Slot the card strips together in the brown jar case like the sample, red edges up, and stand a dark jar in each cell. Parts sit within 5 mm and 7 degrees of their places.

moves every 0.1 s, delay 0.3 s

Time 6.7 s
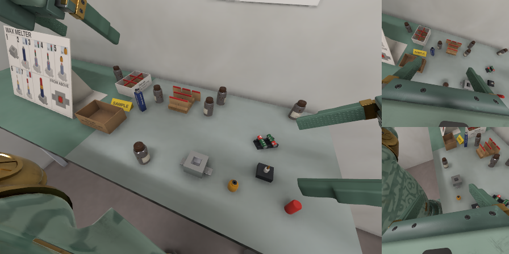C547 R535546280428563529543506590110e614563233 L450522329521569569595501469110e376521290

hold
R500496499e503492496 L499496499
R499489499e507478489 L499489498e496484487
R499481498e507466486 L499481497e493470478
R499475497501500500500e505462486 L499475497e494464476
R500476498e503466488 L499477499e496467481
R501480500e501472490 L500480500e497472485
R500483501e500475491 L501482501e497473487
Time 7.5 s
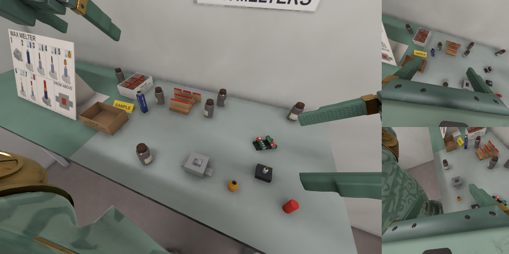C547 R536544282428563530543506590110e618556230 L451521330521569569595502469110e376516284

R500483501e500475491 L501483500e497473487
R501486500e500477490 L500486500e497474488
R501493500e500483490 L500493501e497480490
R501499500499500500500 Le499490494
R500500501
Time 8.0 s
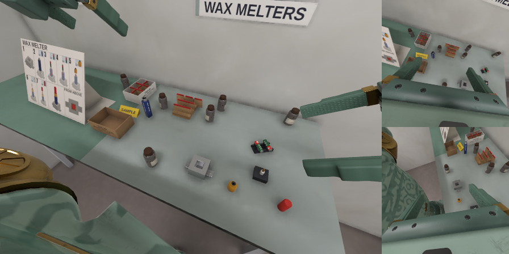C547 R539544286428563530543506590110e620552228 L453521334521570569595502469110e377510280

R500500501
hold
hold
L500499499 B502502503
B506507511
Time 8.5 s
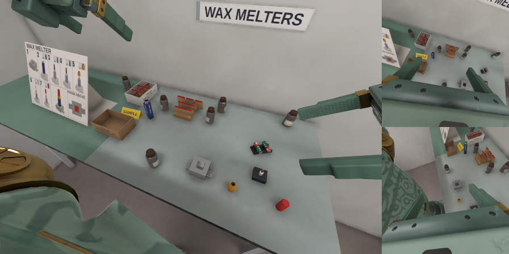C547 R539546287428563529543507590110e621552228 L454523335521570569595502469110e377510279

B512513520
B517518527
B521522534
B524526539
B526528543
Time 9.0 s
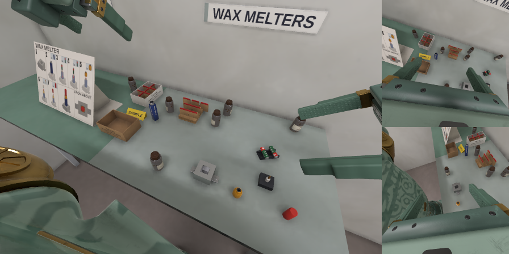C547 R539546287428563530543507590110e621552228 L454523335521569569595502469110e377510279

B527529545
B527530546
B526529544
B524527540
B521523535
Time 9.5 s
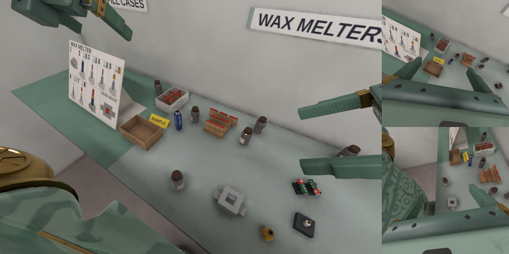C547 R539546287428563529543507590110e621552228 L454523335521569569595502469110e376510279

B517519529
B513513521
B508508513
hold
hold
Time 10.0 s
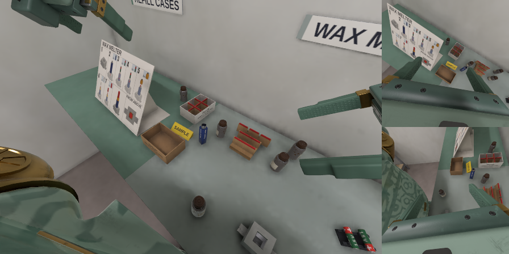C547 R539546287428563529543507590110e621552227 L454523335521570569595501469110e377510279

R504506504500501500500
R508514513500502499495
R512522521500503499500
R516529526501504499484
R519533529501505498500
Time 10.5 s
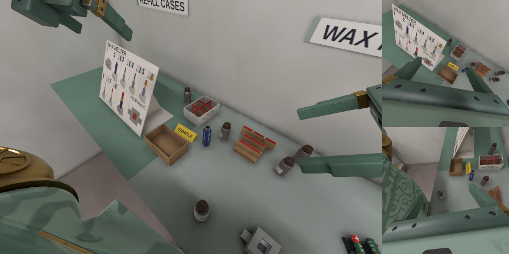C547 R541549290429563530544506590110e621553228 L454523335521569569595502469110e377510279

R520535531500506498489
R520535532500506498500
R520535532501505498490
R520535532501505498500
R521535532501506498489
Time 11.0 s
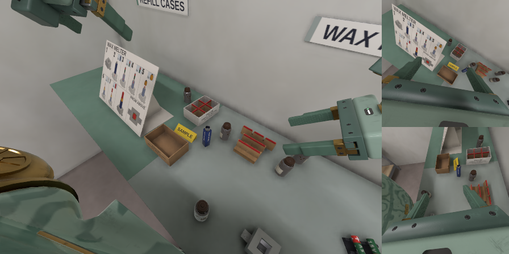C547 R550567306433565537552505585083e619560227 L454523335521569569595502469110e377510279

R520535532501506498500
R519534533500506498489
R519534534500506498500
R518534534501506498495
R516531533501506498500
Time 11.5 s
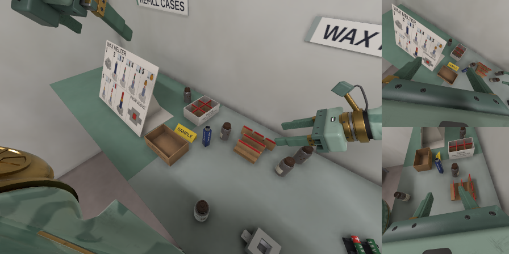C547 R561586324439566543560503580051e615566232 L454523335521569569595502469110e377510279

R513528531500505498500
R509521524500504498500
R505513517501503499500
R503505509
hold
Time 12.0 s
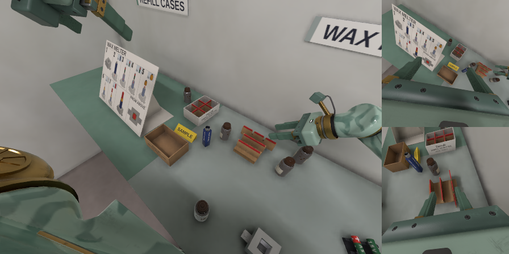C547 R569603340445568548567501575046e607570242 L454523335521569569595502469110e377509279

hold
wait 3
R499499500
hold
R499499500
hold
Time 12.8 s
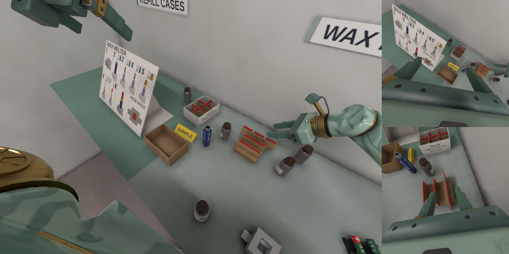C547 R570604343446568550568500574046e605570243 L454523335521569569595502469110e377510279

R500499500
hold
R498504501500500500489
R496512504
R493520507499500500485
R491526509
R492524508500500500497
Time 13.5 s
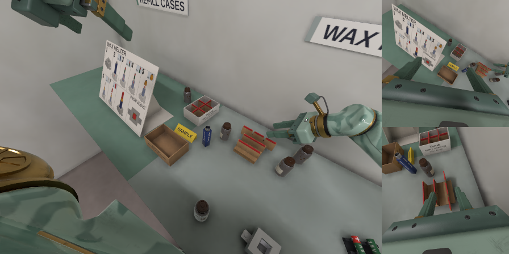C547 R569606343446568550568500574035e604571244 L454523335521569569595502469110e377510279

R495518505
R497511502
hold
hold
hold
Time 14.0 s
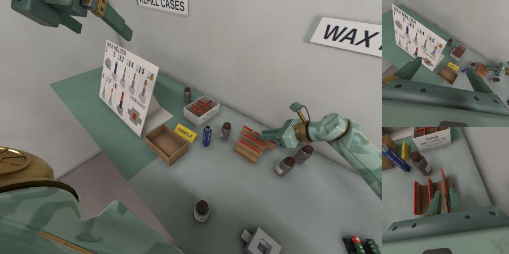C547 R565617347446568549567501574020e598575248 L454523335521569569595502469110e377509279

R501499500500500499496
hold
R500500500500500500500
hold
R499499499500500500484
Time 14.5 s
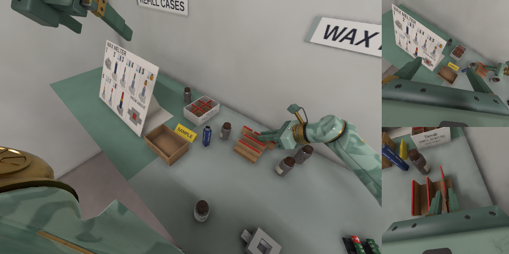C547 R565618347446569549567500574016e598575248 L454523335521569569595502469110e377510279

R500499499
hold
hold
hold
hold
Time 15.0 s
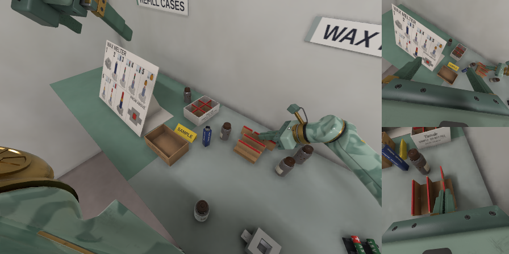C547 R565618347446569549567500574002e598575248 L454523335521569569595502469110e377510279

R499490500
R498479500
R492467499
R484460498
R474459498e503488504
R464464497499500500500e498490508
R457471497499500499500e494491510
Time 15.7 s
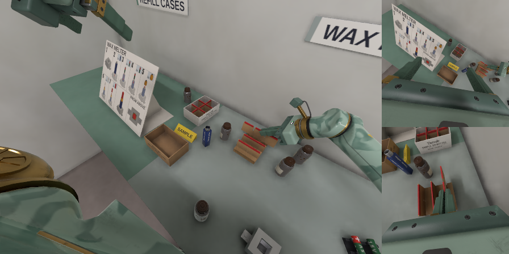C547 R563607347446569549568500574003e601570248 L454523335521569569595502469110e377510279

R453477496
R450483496
R450488496
R449491497
R448495496499500499500
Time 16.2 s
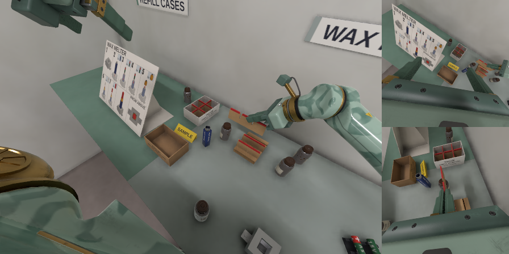C547 R541591345447570548568500574002e597565254 L454523335521569569595502469110e377510279

R448498496
R448501496
R448505496
R449508496500500499500
R450512496
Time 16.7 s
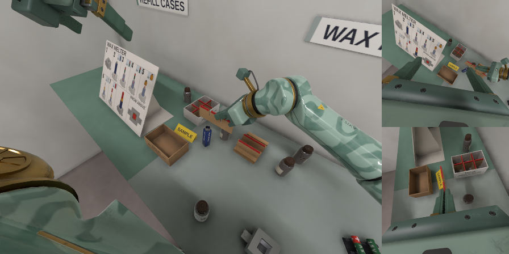C547 R513588343448571547568500574002e585564263 L454523335521569569595502469110e377509279

R451515496499500499500
R454518496e463510507
R460520497e468508504
R471517497e479501504
R482512498
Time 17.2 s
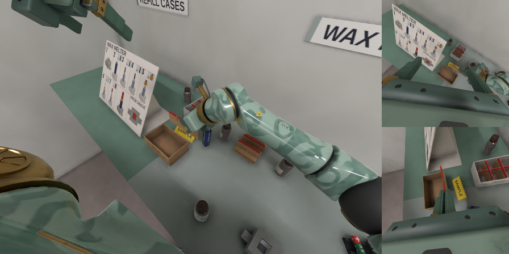C547 R485594341449573546568500574002e565567269 L454523335521569569595502469110e377509279

R492507499
hold
hold
hold
hold
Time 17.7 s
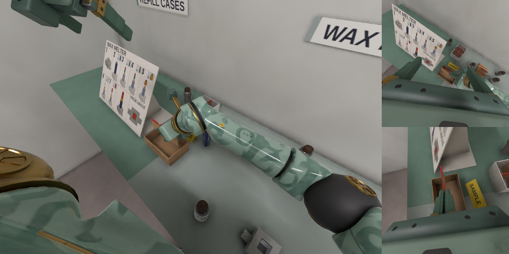C547 R473601340449572547568500574002e558568270 L454523335521569569595502469110e377509279

R500505499499500500500
R500510499
R500510499499500499500
R500507500
R499505500501500501500
R499505500502500502500
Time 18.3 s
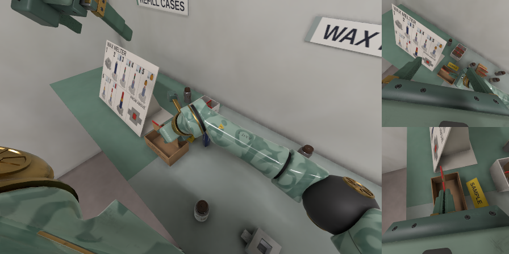C547 R473604340449573546568501574002e558569269 L454523335521569569595501469110e377510279

R501506499502500502500
R501507499502500502500
R501511499502500502500
R501514499502500502500
R501517499
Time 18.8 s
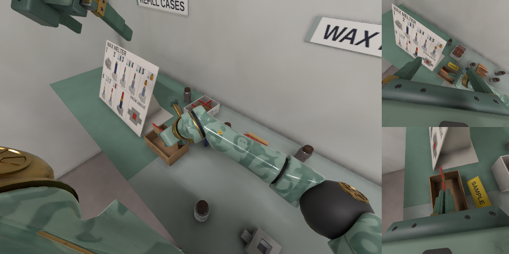C547 R473608340448571547568501574002e558573268 L454523335521569569595501469110e377510279

R500519499
R500516500
R500510500
R500505499
hold
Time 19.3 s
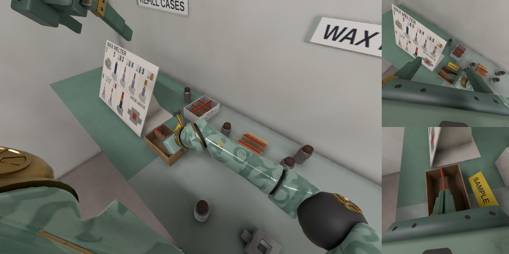C547 R473617339446569549568501574002e558578265 L454523335521569569595501469110e377510279

hold
hold
R501501500499500500518
R501498500 L500500501500501500500
R500488500 L500504506500503500500
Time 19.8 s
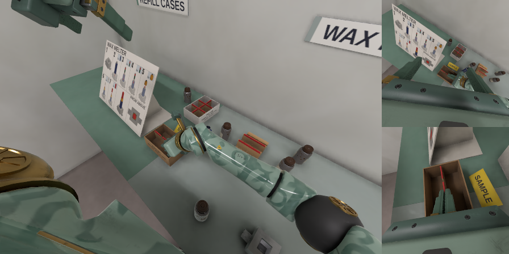C547 R473618339446569549568500574002e557579265 L454523335521569569595502469110e377510279

R501479497 L501509512500507500500
R509475487500498500500 L502514521500511500500
R519476475500495500500 L505519527500515500492
R528481465500494499500 L512522529500517500500
R532487458499493499500 L517522529500518500490
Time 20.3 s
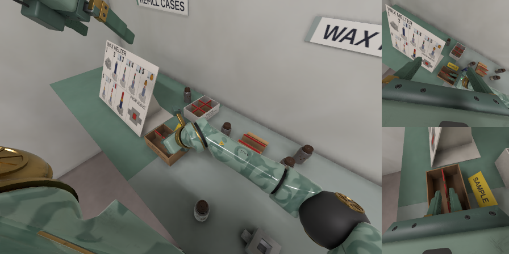C547 R475611337446569548567501574020e562576266 L454527341528570566591501460110e376516284

R533491456499493499500 L522522526500518500500
R533494456499493499500 L527522522500518500491
R532495457499493500500 L532522518500518501500
R530496460499493500500 L535521514500518501493
R523498469499495499500 L536522510499517501500
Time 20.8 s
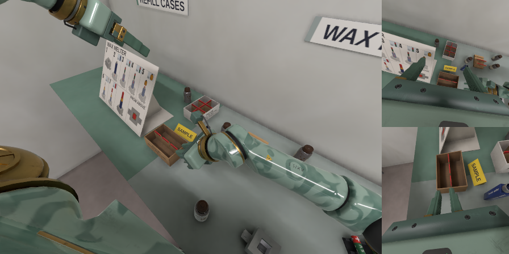C547 R492604316442570541558500582020e587574257 L464539356549570552573501431084e378529297

R515499479499496499500 L537522506499517501493
R507500489 L537522502500518501500
L537522499500518501494
R500500499 L536523496499517501500
L535524495499517502495
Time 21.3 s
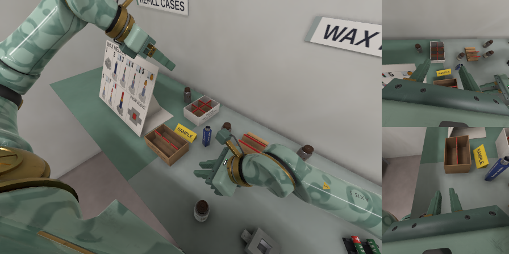C547 R503603302439571536551500586020e600573248 L483551361562572532545501411070e395551317

L535525493500518502500
L534526491500518502495
L533526490500518503500
L532527489500518503495
L531527488500517503500
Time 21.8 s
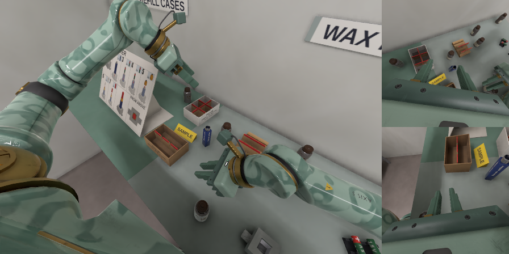C547 R503603301439571535551501586020e600573247 L503565359566574509513501401054e410559326

L530528487500517504497
L529528486500517504500
L528529486501517504500
L527530486502517504500
L526530486502517504500
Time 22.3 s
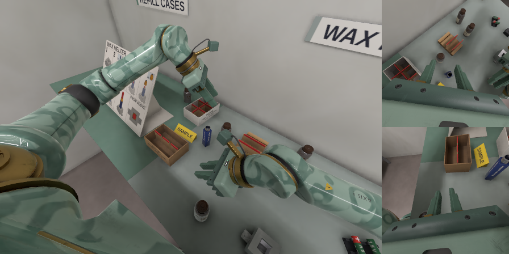C547 R503603301439571535551501586020e600573248 L521580353560579487479500402046e427564331

L525530485502517504500
L525530485502517504500
L523529485502516504500
L520527487503515503500
L515521490502511502500
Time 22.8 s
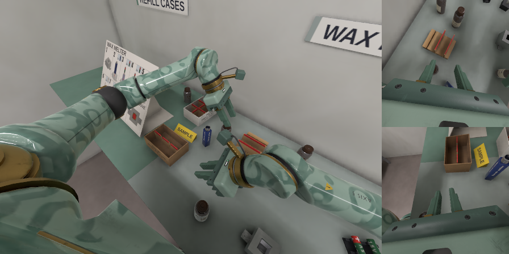C547 R503603301439571535551501586020e600573247 L535597345546584471448500415046e445566333

L510513493502507502500
L504506496501504501500
hold
hold
L500499500
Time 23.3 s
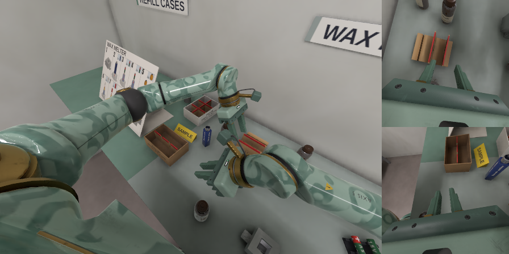C547 R503603301439571535551501586020e600573248 L543607340537587466433500426046e456567332

hold
hold
hold
L505503497500500500487
L511508494501499500475
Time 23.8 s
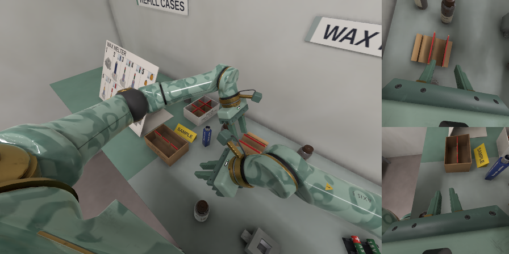C547 R503603301439571535551501586020e600573247 L543607340537587466433500426046e456567332

L513514491
L512517491
L508514494
L504510496
L501505498
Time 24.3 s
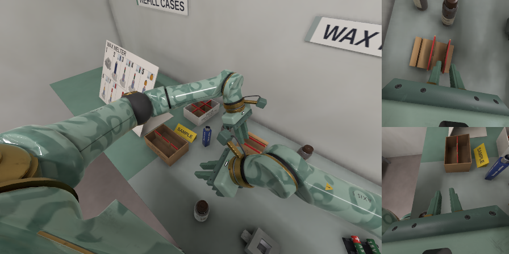C547 R503603301439571535551501586020e600573248 L548613338537587467433500426021e460570330

hold
hold
L500500500500500500495
hold
hold
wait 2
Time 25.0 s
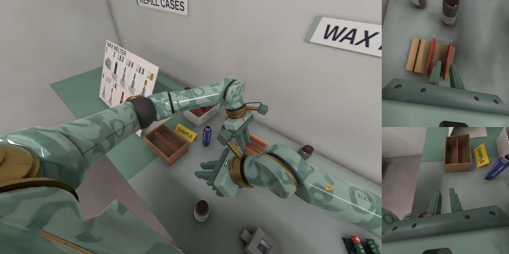C547 R503603301439571535551501586020e600573247 L549616337537587467433500425021e461571329

hold
hold
hold
L499499499500500500484
hold
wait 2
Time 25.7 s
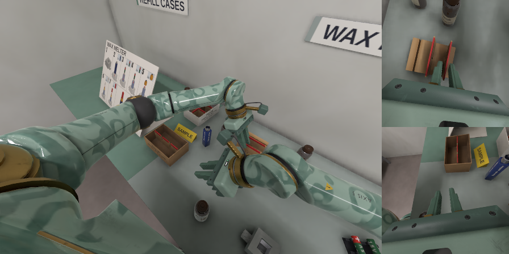C547 R503603301439571535551501586020e600573247 L549616337537587467433500425004e461571329

L500500500
hold
hold
hold
hold
